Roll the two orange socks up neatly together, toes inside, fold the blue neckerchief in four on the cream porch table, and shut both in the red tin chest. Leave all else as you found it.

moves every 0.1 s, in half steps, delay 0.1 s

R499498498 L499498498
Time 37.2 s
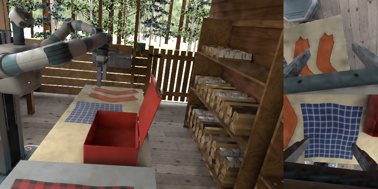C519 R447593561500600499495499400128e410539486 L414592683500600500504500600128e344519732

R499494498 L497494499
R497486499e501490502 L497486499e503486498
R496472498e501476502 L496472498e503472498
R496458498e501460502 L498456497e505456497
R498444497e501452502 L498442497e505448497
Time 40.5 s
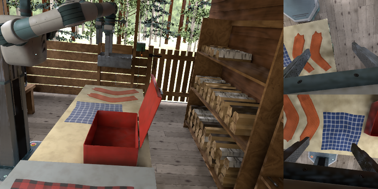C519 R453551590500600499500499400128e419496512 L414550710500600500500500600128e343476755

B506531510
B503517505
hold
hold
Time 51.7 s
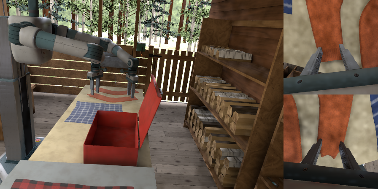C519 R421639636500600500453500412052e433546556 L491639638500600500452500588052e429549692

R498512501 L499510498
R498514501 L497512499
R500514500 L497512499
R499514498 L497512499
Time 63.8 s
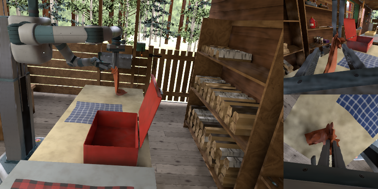C519 R458585637500600500417500444007e434520554 L451591653564501423424484437069e341603757

hold
R498498497
hold
hold
hold
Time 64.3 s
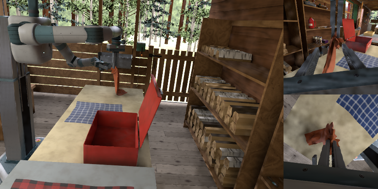C519 R458585636500600500417500444007e434520554 L450591652563501422424483438069e342604756

hold
R498498497
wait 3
L505498485500502500500
L513498472501504497500
L526498452502506496500
L537498438502508496500
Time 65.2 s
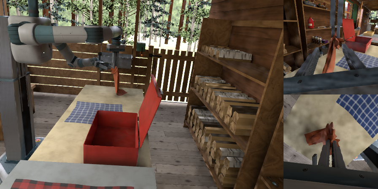C519 R458585636500600500417500444007e434520554 L451591651562501422423483438069e343604755

L540498429504510495500
L542498428502510496500
L535498437503508498500
L527498449503506498466
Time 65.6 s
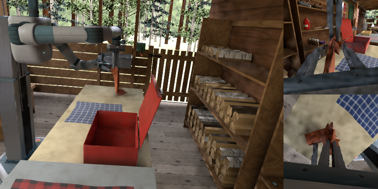C519 R458585636500600500417500444007e434520554 L458591640558500419420486442069e354608747

L516498469
L506498484502502499460
L501498494500500500460
hold
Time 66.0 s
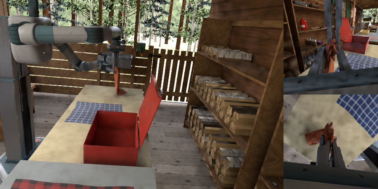C519 R458585636500600500417500444007e434520554 L462591634556501417418488445029e359610742

hold
hold
hold
hold
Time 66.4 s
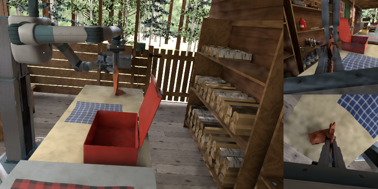C519 R458585637501600501417501444007e434520554 L461591633555501417417488445009e360610742

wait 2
R498498497500500500500
hold
R496498498
hold
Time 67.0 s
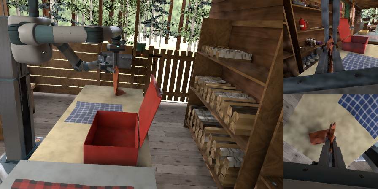C519 R459585637502600501417502444007e434520554 L461591633555501417417488445009e360610742

hold
R493498497499500503518
hold
R495500496
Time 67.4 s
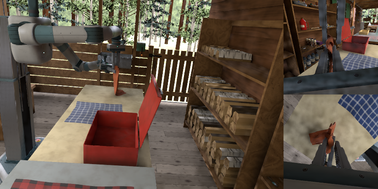C519 R459585637502600501417502444025e434520554 L462591634556501417418487445008e360610742

R498500497
R495492496498500501525
R492466495
R492444495498500501509 L498498497507500488500
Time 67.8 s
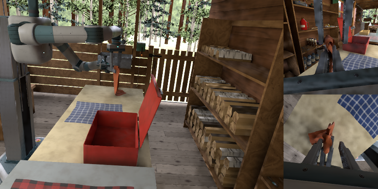C519 R458584637501600501417501444050e434520554 L462591634556501417418487444008e360610742

R492446495 L496498498530500457500
R498460494500500500529 L496498498553500423500
R503472491 L498496497568500399500
R512474485500500500529 L498498497576502389500e528452537
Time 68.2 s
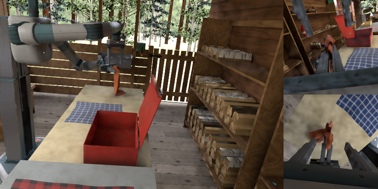C519 R458577636501600500417501444088e433516554 L462591634556501417419519445008e360608743

R518476479 L498498497577502386500
R521478477500502500504 L496498498579500385500e534440542
R523484473 L496498498579500385500e535440539
R522488474500500500500 L496496498579500385500
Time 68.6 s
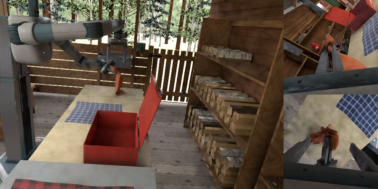C519 R461573633500600500417500444120e433514553 L462591634557501417452582468008e364601749

R519492478 L496496498579502385500
R512496485 L498496497579502385500
R505498490 L496496498579502385500
L496496498579502385500
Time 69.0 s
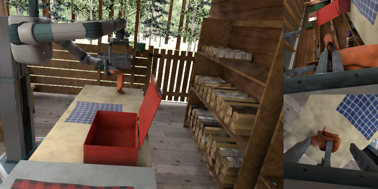C519 R464572630500600500417500444120e433513551 L462591634556501417514598510008e369592755

L496498498579502385500
L498498497579502385500
L497498495576502385500
L498498497576502385500
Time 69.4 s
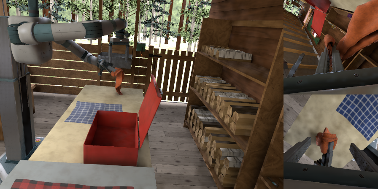C519 R464572630500600500417500444120e433513551 L462591634556501417568557546008e371588756

L496498498575502383500
L496498498575502383500
L496496498575502383500
L496496498575502383500
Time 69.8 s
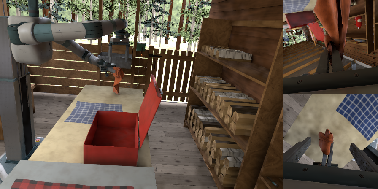C519 R464572630500600500417500444120e433513551 L462591634555500416582482554008e372587757

L496496498573500384500
L498498497573500384500
L498498497573500384500
L498498497575498383500
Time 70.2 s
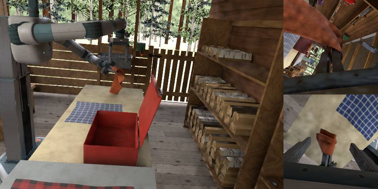C519 R464572630500600500417500444120e433513551 L462591634554499416548418532007e372586757

L498498497575498383500
L496498498575498383500
L497498499575498383500
L499498498575498383500
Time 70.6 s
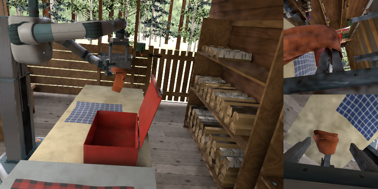C519 R464572630500600500417500444120e433513551 L462591634554499416485402491007e372587757

L499498498575498383500
L498498497573500384500
L498498497573500384500
L498498497575498383500
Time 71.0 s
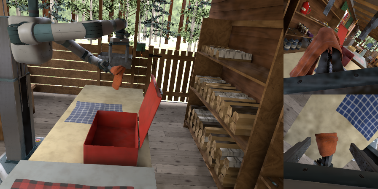C519 R464572630500600500417500444120e433513551 L462591634554499416431443456007e372587757

L496498498575498383500
L499496498575498383500
L499496498575498383500
L499498498575498383500
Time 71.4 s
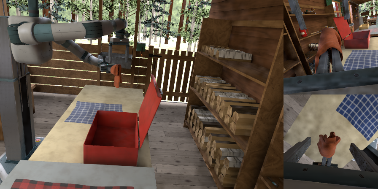C519 R464572630500600500417500444120e433513551 L462591634554499416417517447007e371589756

L496498498575498383500
L496498498568498395500
L498498497546498428500
hold
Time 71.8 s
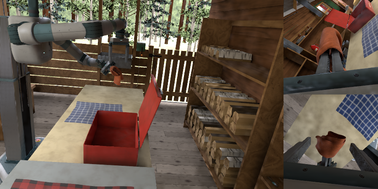C519 R464572630500600500417500444120e433513551 L462591634554499416449580467007e367595753

L498498497
hold
hold
hold
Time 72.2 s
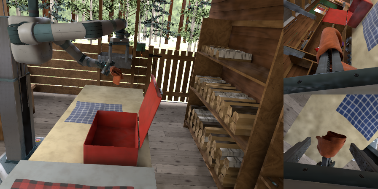C519 R464572630500600500417500444120e433513551 L462591634554499416458586472007e367597752

hold
hold
hold
hold
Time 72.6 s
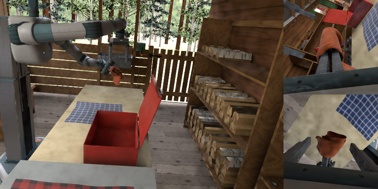C519 R464572630500600500417500444120e433513551 L462591634554499416458586472007e367597752

hold
hold
hold
hold
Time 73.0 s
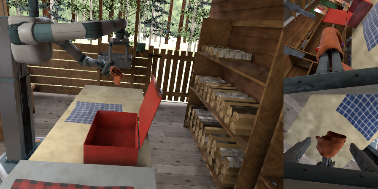C519 R464572630500600500417500444120e433513551 L462591634554499416458586472007e367597752

hold
hold
hold
hold
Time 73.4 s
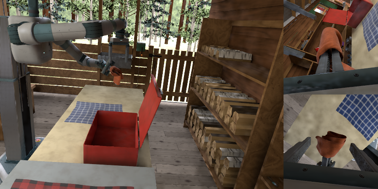C519 R464572630500600500417500444120e433513551 L462591634554499416458586472007e367597752

hold
hold
hold
hold
hold
